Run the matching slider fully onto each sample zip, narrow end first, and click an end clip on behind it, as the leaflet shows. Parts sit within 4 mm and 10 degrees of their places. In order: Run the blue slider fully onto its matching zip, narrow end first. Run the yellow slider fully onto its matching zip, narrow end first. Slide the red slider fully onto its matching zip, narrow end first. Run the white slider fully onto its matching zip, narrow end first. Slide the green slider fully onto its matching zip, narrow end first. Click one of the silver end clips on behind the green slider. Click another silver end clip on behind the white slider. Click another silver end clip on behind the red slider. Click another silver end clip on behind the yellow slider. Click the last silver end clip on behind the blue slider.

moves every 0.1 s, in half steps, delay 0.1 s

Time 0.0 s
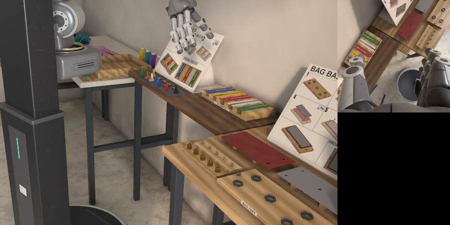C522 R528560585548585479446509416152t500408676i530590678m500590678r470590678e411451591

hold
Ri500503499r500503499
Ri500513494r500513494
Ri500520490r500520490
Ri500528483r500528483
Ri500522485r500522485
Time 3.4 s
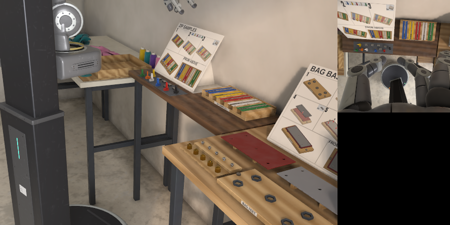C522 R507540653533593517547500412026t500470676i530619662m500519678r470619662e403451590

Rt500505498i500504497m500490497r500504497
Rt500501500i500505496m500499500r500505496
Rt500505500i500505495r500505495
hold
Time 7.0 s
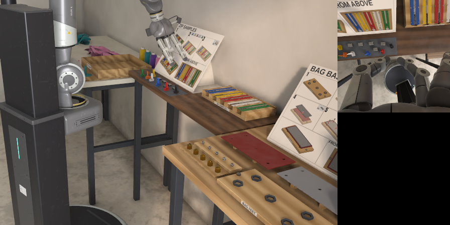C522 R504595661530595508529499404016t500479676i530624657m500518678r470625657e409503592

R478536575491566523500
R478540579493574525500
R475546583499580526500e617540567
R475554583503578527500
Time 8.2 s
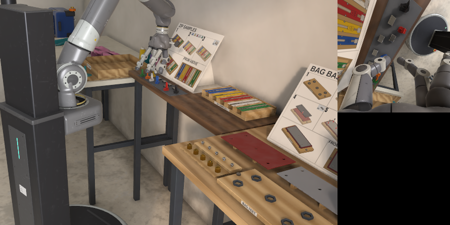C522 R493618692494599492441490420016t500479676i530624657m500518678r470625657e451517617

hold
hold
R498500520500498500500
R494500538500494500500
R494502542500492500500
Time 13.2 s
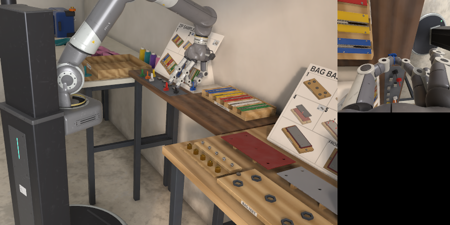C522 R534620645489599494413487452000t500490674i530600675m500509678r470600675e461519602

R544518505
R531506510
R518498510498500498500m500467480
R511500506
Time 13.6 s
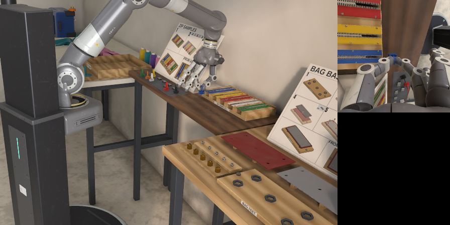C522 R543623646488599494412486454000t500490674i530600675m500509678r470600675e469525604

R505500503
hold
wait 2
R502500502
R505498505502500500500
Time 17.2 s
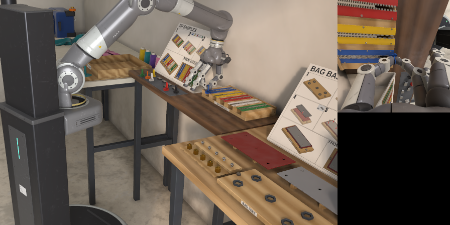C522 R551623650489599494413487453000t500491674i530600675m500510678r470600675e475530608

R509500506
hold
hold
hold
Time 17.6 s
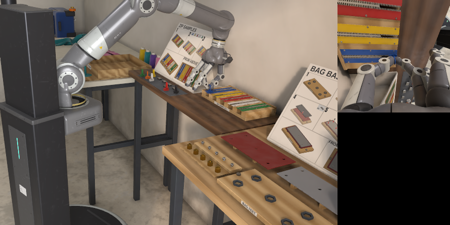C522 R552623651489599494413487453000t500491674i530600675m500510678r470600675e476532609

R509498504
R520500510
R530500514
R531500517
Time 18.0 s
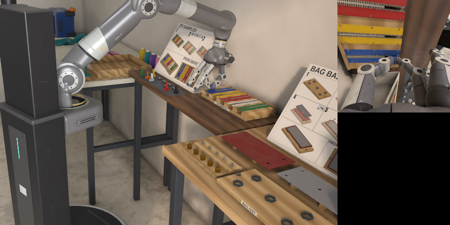C522 R555623653489599494413487453000t500491674i530600675m500510678r470600675e478534610

R527500516
R522500513500500500500t500516493m500463477
R513500507
hold
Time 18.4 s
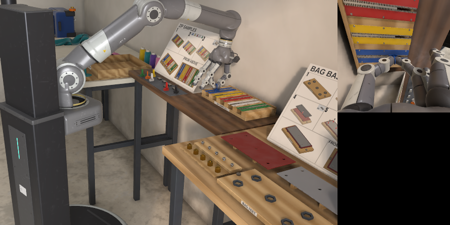C522 R560623655488599494413486453000t500491674i530600675m500510678r470600675e482540614

hold
Rt500512494m500471484
R502498500t500504499m500490496
Rt500499500m500501500
Rt500498500m500502500
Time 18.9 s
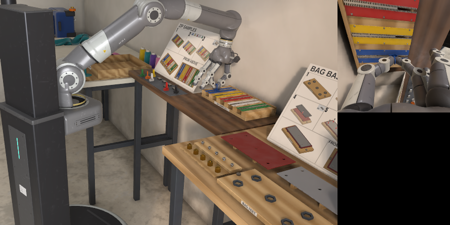C522 R561623655488599494413486453000t500490675i530600675m500511679r470600675e483541614

Rt500496500m500503500
Rt500495500m500503499
Rt500492500i500512493m500506499r500512493
Ri500518488m500504499r500515491
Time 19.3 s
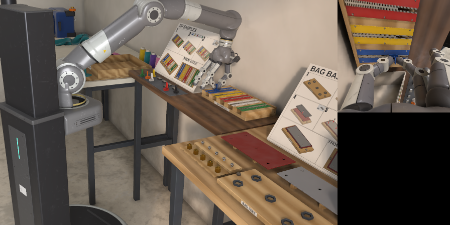C522 R561623655488599494413487453005t500486675i530600675m500515678r470600675e482541614

Rt500494501i500517488r500513491
R500496500i500510492r500508494
R500480500r500505496
R498462502i500506495r500507494
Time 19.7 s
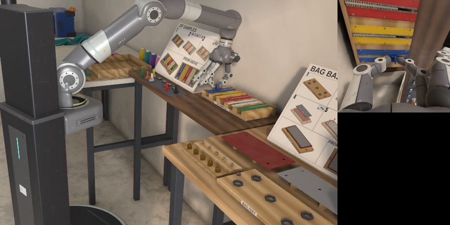C522 R561622655488599494413487453015t500480676i530615665m500519678r470612667e482541614

R491442504i500504496r500506495
R476436509i500505496
R444454523500498500500e463458492
R412480539500496500500r500512490e447444489
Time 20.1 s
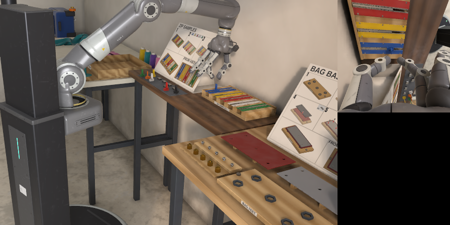C522 R557610657489599494413487453015t500480676i530617664m500519678r470614666e479537614

R395496546500496500500i500505496e438440493
R390498551500496500500i500505495
R390498551500496500500i500504496r500503497
R389498553500494500500i500504496
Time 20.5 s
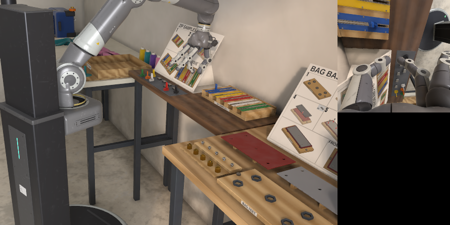C522 R534609668490599494414488450015t500480676i530621660m500519678r470625657e466524612

R394498558500494502500
R401498565500494502500r500503497e463480509
R409498577500494500500e474490515
R418496583e478498528
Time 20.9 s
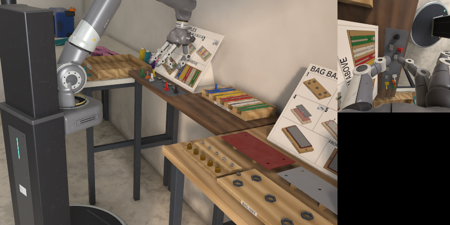C522 R511608681490599493416488446015t500480676i530621660m500519678r470622660e454517614

R431496586502496500500e479506545
R447496587502494500500e476510558
R456498593e477520573
R460498606500496500500e484532580
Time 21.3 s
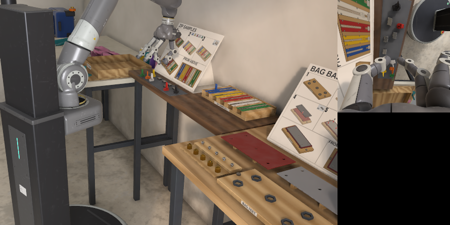C522 R497607700491599494418489444015t500480676i530621660m500519678r470622659e449518623

R465508611502494500500e487542585
R470520608e487550585
R474534587502498498500e487546573
R482544560500498498500e487536553
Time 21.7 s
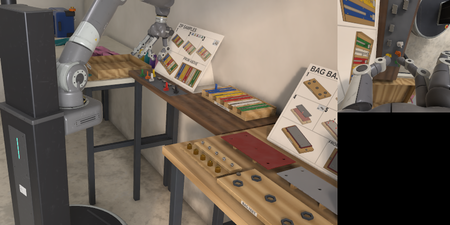C522 R489610724491599493420489441015t500480676i530621660m500519678r470622659e446527642

R491542533e489522533
R499534514e491512516
R501524504e493504507
R502516500e496500501
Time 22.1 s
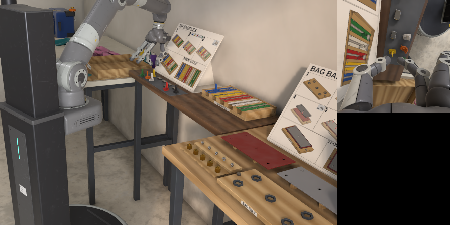C522 R487619730491599493420489441015t500480676i530621660m500519678r470622659e443534651

Re498500500
R500502500
hold
hold
R498518500502494500500
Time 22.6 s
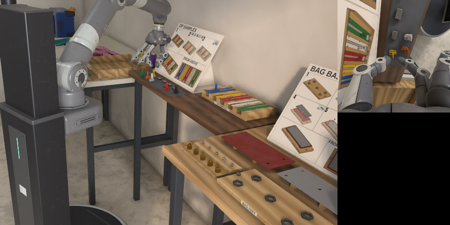C522 R487620730492599493420489441015t500480676i530621660m500519678r470622659e443534652

R498534502502490500500
R498538502500492500500
R500530500500494500500t500504500i500504496m500497500r500502498
R500522498t500505500m500496500
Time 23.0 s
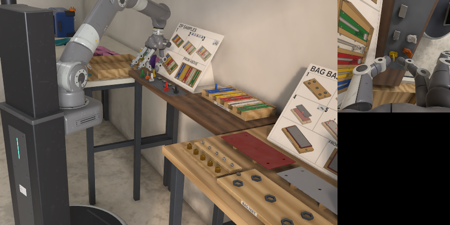C522 R487627731492599494424490436015t500480676i530621660m500519678r470622659e443535653

R500514498m500496500
R500506500t500505500i500504496m500496500r500503497
Rt500505500m500496500
Rt500505500m500496500
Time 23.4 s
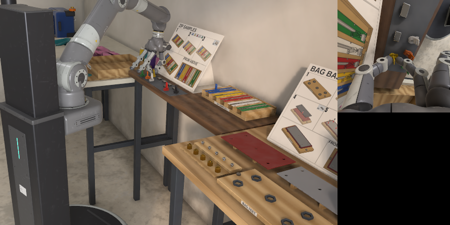C522 R487629731492599494424490436005t500485676i530620661m500514678r470621660e444536653

Rt500505500m500496500
Rm500495500
Rt500507497i500503497m500489495r500502498
Rt500515492i500499500m500477487r500499501
Rt500521488i500496503m500468480r500495504
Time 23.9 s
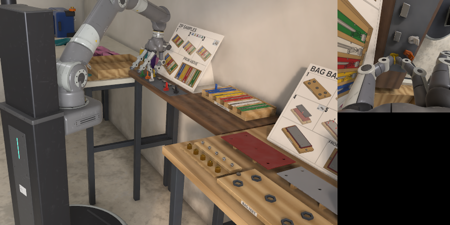C522 R487629731492599494424490436000t500489676i530620661m500511679r470621661e444536653

Ri500495504m500468481r500493505
Rt500520490i500496503m500468482r500492506
Ri500497502r500492506
Rr500492505
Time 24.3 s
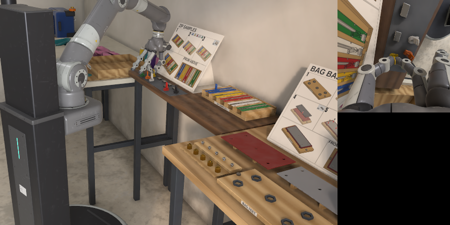C522 R487629731492599494424490436000t500490675i530611668m500510677r470613666e444536653

R500496500
R500480500i500501499r500498501
R500462498r500496502
R507444487500490500500r500495503
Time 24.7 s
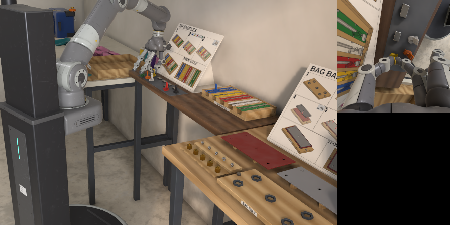C522 R487628731492599494424490436000t500490675i530606672m500510677r470605671e443535653

R517438469498478500500
R536458436498460500500i500504497r500496502
R552486406498440502500
R561498392498424502500
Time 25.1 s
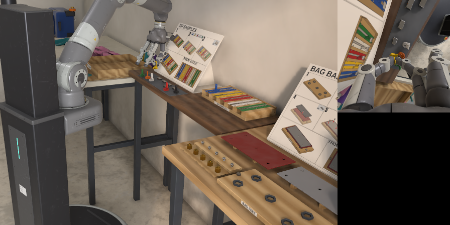C522 R491617723494599492436490423000t500490675i530603673m500510677r470601674e443530647

R559500390498414502500r500498501
R555500393498408502500
R556500397496406501500
R555500401496404499500
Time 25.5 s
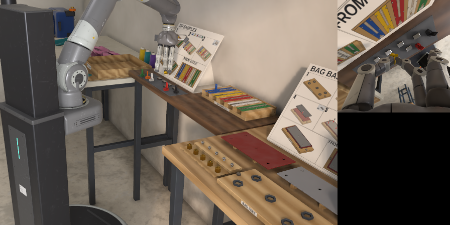C522 R504617699499599489495489401000t500490675i530602674m500510677r470598675e445521633

R550500404496406499500
R550498406496408497500
R549498410498412498500
R547498412498416500500
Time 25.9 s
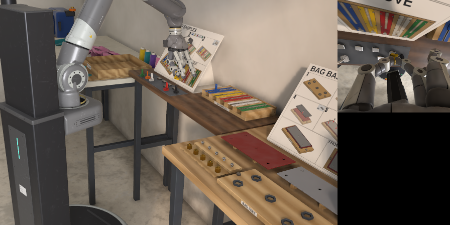C522 R516617678509599489562486423000t500490675i530602674m500510677r470598675e444515620

R544500415498420498500
R544500417498424498500
R544500417498428498500
R544500417498434498500
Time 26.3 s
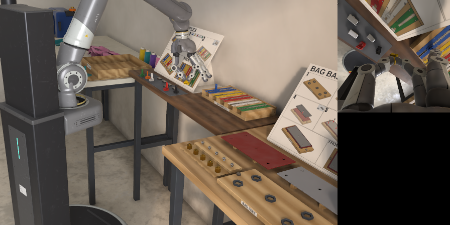C522 R527617659515599496595484473000t500490675i530602674m500510677r470598675e442511608

R545502417500436498500
R548508414500438498500
R551516410500442498500
R552524437500458500500
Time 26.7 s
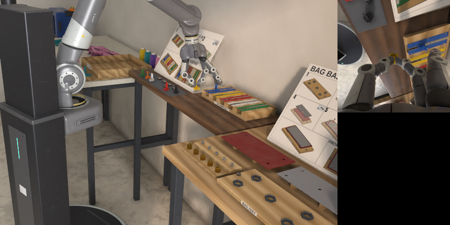C522 R537617641517598504596483522000t500490675i530602674m500510677r470598675e443510600

R553528470500474500500
R545520499498486498500
R535506509
R520498510e521510498
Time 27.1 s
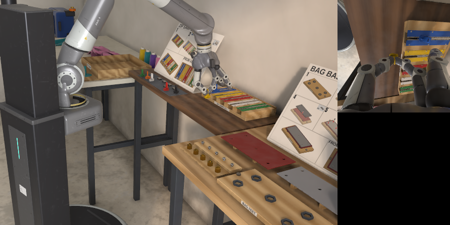C522 R548623632516598508588483544000t500490675i530602674m500510677r470598675e452513597

R513500507e513506497
hold
hold
R500500502
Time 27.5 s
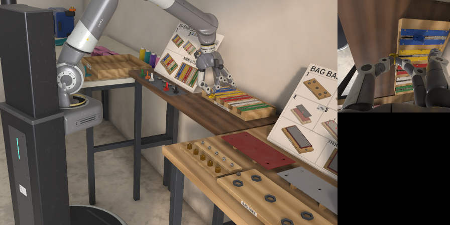C522 R551623634516598508588482544000t500490675i530602674m500510677r470598675e455515597

hold
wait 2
R502498500
R506498501500502502500
R510498502
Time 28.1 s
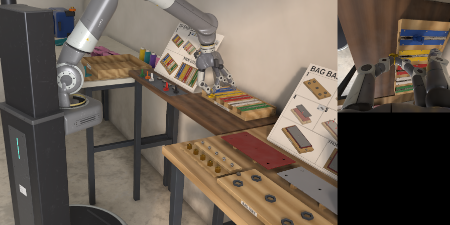C522 R551622634517598508588482544000t500490675i530602674m500510677r470598675e455515597

R511500504
R509500504
R509500504
R509498504
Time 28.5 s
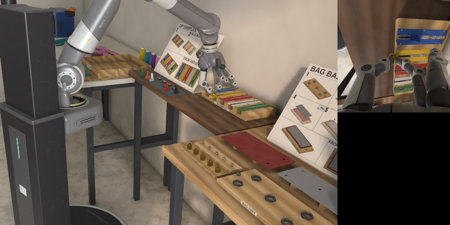C522 R553623635515599507589483543000t500490675i530602674m500510677r470598675e458516598

R509498506
R509498506
R509498504
R509498504
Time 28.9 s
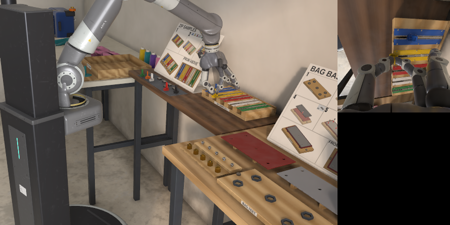C522 R556623636515599507589483543000t500490675i530602674m500510677r470598675e459517599

R509498504
R507498504
hold
hold
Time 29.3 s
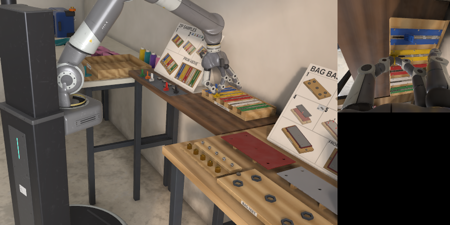C522 R557623637515599507589483543000t500490675i530602674m500510677r470598675e461518599

hold
R509498506
R518498510
R527498516
R531498517
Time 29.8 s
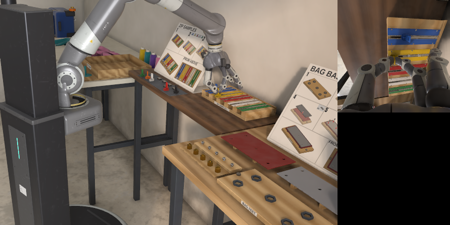C522 R560623638516599507588483543000t500490675i530602674m500510677r470598675e463519600

R529498516
R524498513
hold
hold
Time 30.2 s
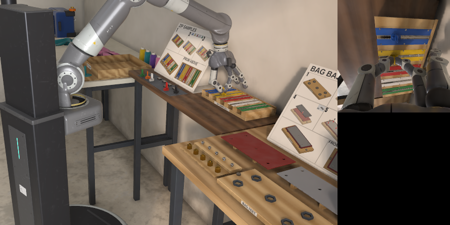C522 R566623641515599507589483543000t500490675i530602674m500510677r470598675e468523602

hold
R498498500507500487500t500515492i500505497m500475487r500499500
R496498497513500474500t500505498i500502499m500491497
R496498497510500480500t500499500i500501500m500501500r500501500
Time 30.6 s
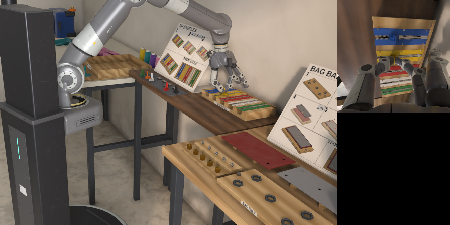C522 R566623641519598509588479543000t500490675i530602674m500509677r470597676e466522601

R498498500t500498500i500499500m500502500r500501500
Rt500497500m500503499
Rt500496500m500503499
Rt500491500i500512493m500507499r500513492
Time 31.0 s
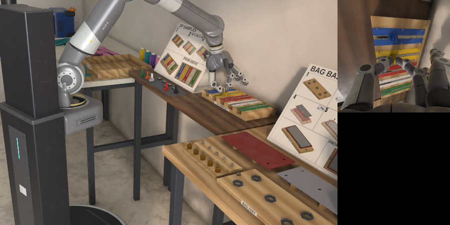C522 R566622641527595513586470542002t500488675i530601674m500513678r470598675e462519599

Ri500516489m500505500r500515491
Rr500516490
R500494500i500506496m500501501r500514490
R500478500i500513489r500512491
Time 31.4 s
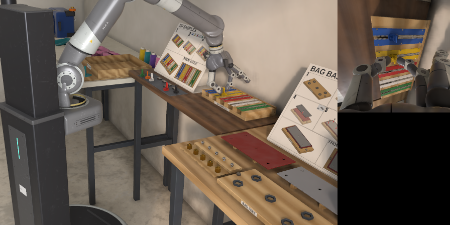C522 R566622641527595513586470542015t500480675i530612667m500518677r470612667e462519599

R491460504500506500500i500511491r500509493
R472452517500524500500i500508493
R454458527499544504500
R446476534499560506500
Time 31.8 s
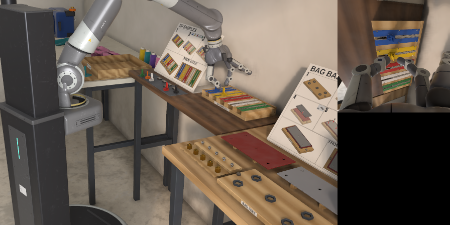C522 R563615643528595511589470534016t500479675i530624658m500519678r470623659e457516600

R444492533499568506500i500502498r500501499
R444500533499574506500
R444498533499580506500
R444498533499586506500
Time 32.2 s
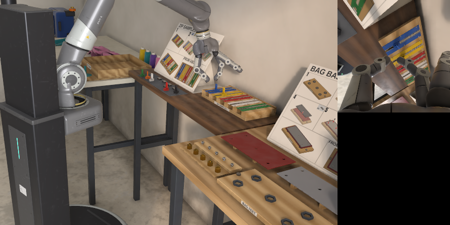C522 R551612649527596498596473487016t500479675i530622659m500519678r470624657e449514608

R444498533500592508500
R444498535503596507500
R446500534503596505500e506512532
R444500533505596505500
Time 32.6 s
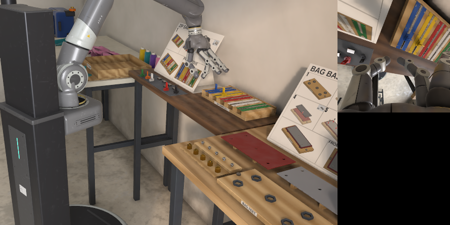C522 R538611656515598485566478428016t500479675i530622659m500519678r470625657e447515617

R445500532505598505500
R442500533505598503500
R440502533506596501500
R438504532506594499500
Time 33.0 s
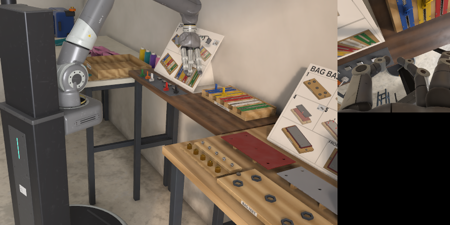C522 R526611664501599483500483401016t500479675i530622659m500519678r470625657e446516622

R436508534506590499500
R436516536506584499500
R443524531504570499500
R454528525502552498500
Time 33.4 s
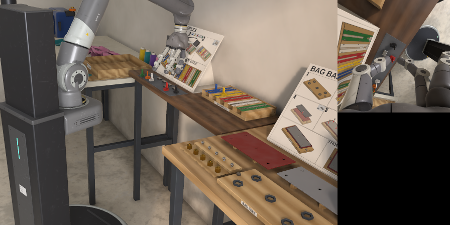C522 R512613671493599491437488423016t500479675i530622659m500519678r470625657e440514623

R470528516500528498500
R484524507500508500500
R496518501
R500510502
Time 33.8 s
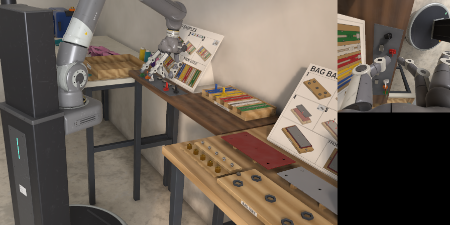C522 R504619675492599494419490442016t500479675i530622659m500519678r470625657e437514624

R500504500
hold
hold
hold
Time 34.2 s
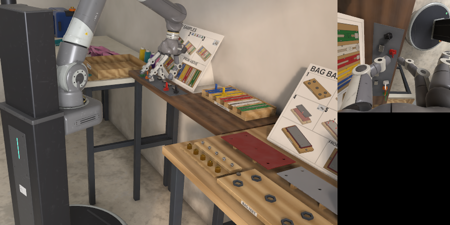C522 R504620675491599494420489441016t500479675i530622659m500519678r470625657e438514624

R498518500
R498534500
R500538500500502500500
R500530500t500503501m500496500
R500520498t500504501m500495500
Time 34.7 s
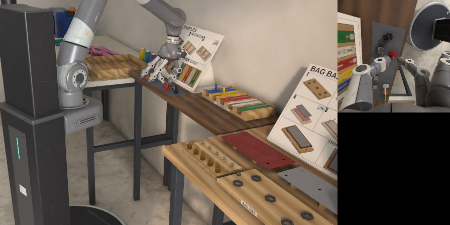C522 R504626675491599494419489442016t500479675i530622659m500519678r470625657e439515626

R500514498m500495500
Rt500505500m500495500
Rt500506500m500495500
Rt500506500m500495500
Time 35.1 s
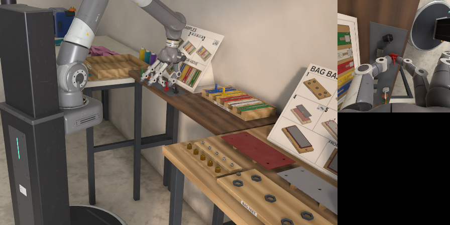C522 R504629675491599494419489442007t500483676i530622659m500514678r470625657e440516627

Rt500506500m500495500
Rt500504498i500502498m500494497
Rt500511494i500499500m500482491r500495504
Rt500519490i500496504m500470483r500493506
